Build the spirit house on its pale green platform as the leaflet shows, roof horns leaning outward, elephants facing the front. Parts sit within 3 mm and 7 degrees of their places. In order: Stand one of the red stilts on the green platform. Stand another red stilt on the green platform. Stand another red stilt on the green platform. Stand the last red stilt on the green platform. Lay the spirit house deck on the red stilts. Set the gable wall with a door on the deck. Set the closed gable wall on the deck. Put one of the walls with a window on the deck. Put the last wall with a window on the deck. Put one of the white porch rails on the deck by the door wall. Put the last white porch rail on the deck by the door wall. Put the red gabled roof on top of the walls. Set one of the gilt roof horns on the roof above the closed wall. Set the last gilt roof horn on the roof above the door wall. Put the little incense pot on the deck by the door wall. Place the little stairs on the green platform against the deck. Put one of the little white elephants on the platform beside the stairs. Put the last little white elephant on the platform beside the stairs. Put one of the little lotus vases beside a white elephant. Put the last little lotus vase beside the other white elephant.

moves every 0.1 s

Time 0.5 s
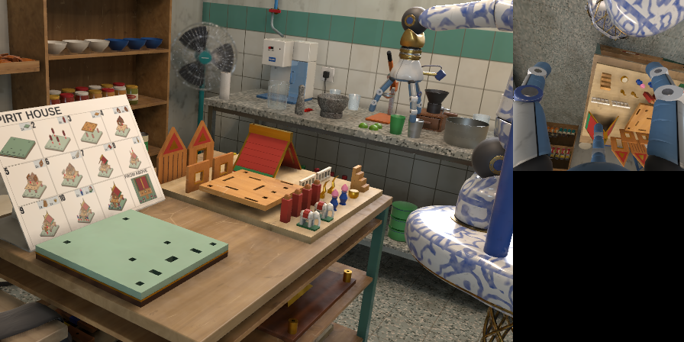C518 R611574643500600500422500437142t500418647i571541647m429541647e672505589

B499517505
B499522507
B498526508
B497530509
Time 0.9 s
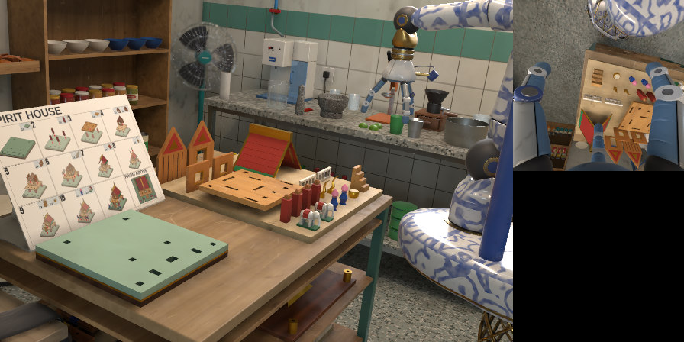C518 R603574636500600500424500435142t500418647i571541647m429541647e665505583

B497533510
B497537512
B497540513
B497543513
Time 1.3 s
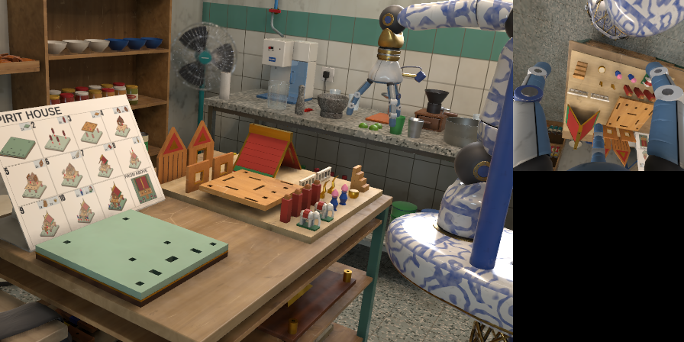C518 R591574623500600500426500433142t500418647i571541647m429541647e654505572

B497545514
B496548515
B495551516
B495553516
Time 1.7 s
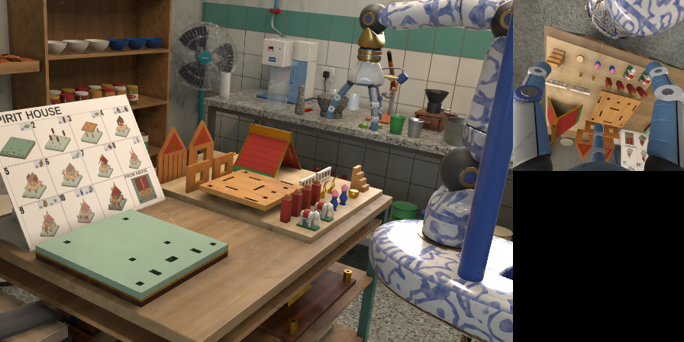C518 R575574606500600500429500430142t500418647i571541647m429541647e640505558

B496554516
B496555517
B496555518
B495556518
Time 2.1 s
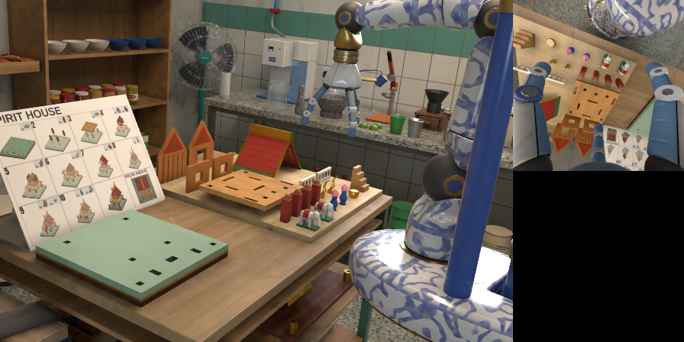C518 R559574588500600500432500427142t500418647i571541647m429541647e625505540

B495557517
B495557517
B496556517
B496554517
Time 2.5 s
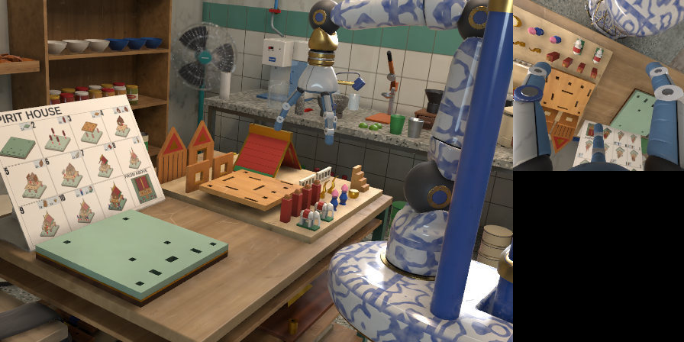C518 R540574562500600500436500423142t500418647i571541647m429541647e610505521

B496553517
B495552516
B496550515
B496547515
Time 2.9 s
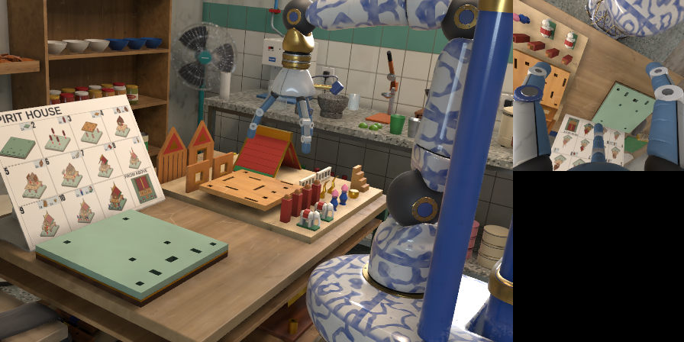C518 R525574541500600500440500420142t500418647i571541647m429541647e597505503

B496545514
B496543513
B497540512
B498536512
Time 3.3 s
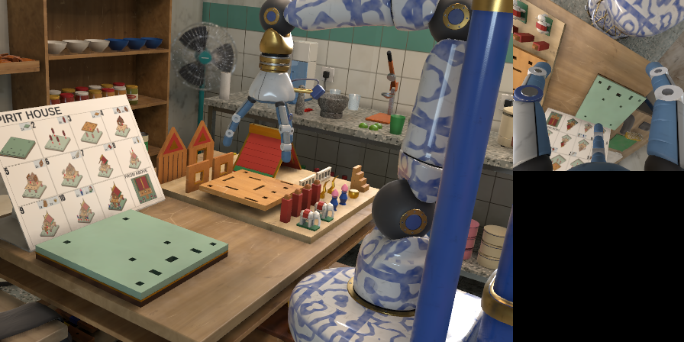C518 R513574523500600500443500418142t500418647i571541647m429541647e587505488

B498532510
B498529509
B498525507
B498521507
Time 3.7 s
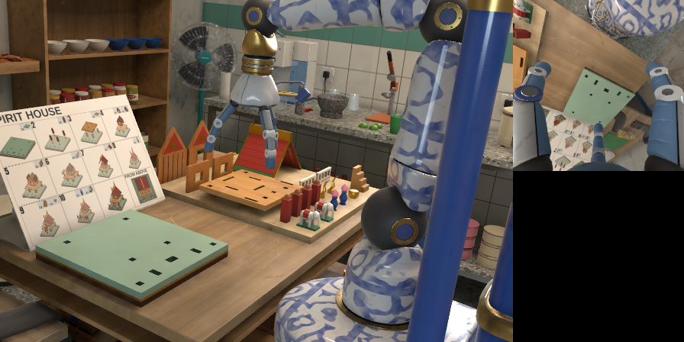C518 R506574510500600500445500416142t500418647i571541647m429541647e580505477

B498516505
B499512504
B500508502
hold
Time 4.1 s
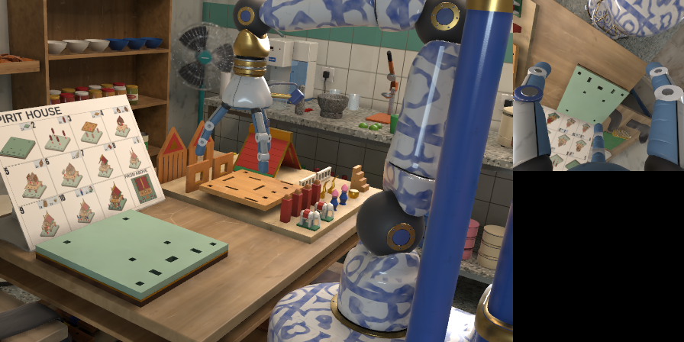C518 R503574504500600500446500416142t500418647i571541647m429541647e577505472

hold
hold
hold
R499500503500501500500
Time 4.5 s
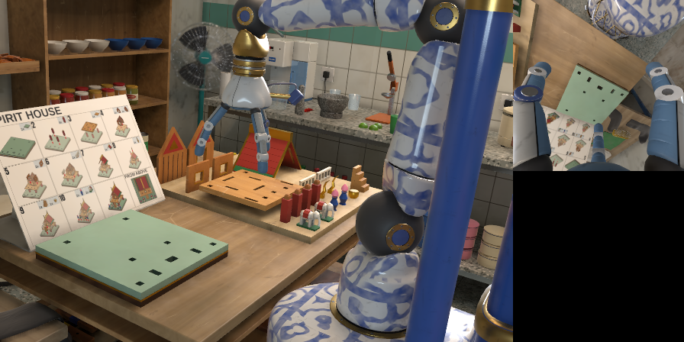C518 R503574504500600500446500416142t500418647i571541647m429541647e577505472

R500499510500504500500
R500499517501507501500e491499495
R500499525501510501500e487498493
R501500533501512501500e482498495
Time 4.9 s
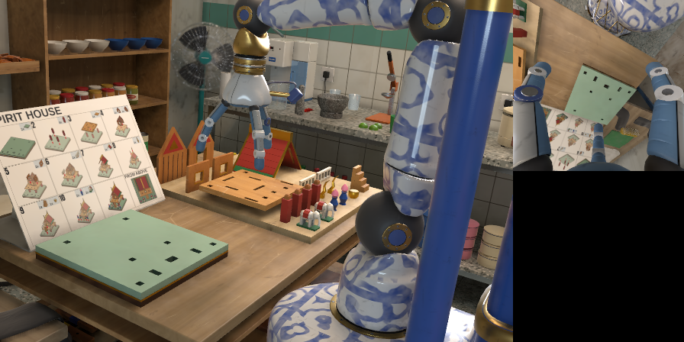C518 R503573511499600501439500421142t500418647i571541647m429541647e574505470

R503501540501514501500e479499498
R507502546501516502500e478500501
R512503551501517502500e477500506
R517505555501518502500
